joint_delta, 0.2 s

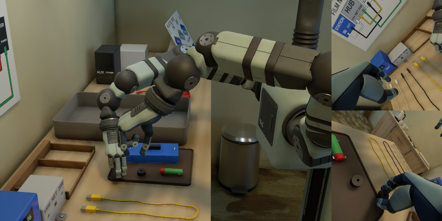R joints 108 2 62 56 37 -53 -109, 549 54 35, -1 0 -100, -17 98 0, 18, tips 13 24 104, 19 55 105, 5 56 105, -9 36 47. L joints 164 41 39 106 59 -19 -32, 499 270 221, 0 0 -100, -100 0 0, 11, tips 13 -23 104, 13 -56 105, 5 -37 62, -8 -34 56. Torso joints 556. Base. Camera 470 987 630, -5 -91 -40, -100 5 1

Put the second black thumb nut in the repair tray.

R482502497504487519499485t500505499i500498499m500497499r500500500 L501501500501500500500501t500500500i500499501m500500500r501500500 B500500500
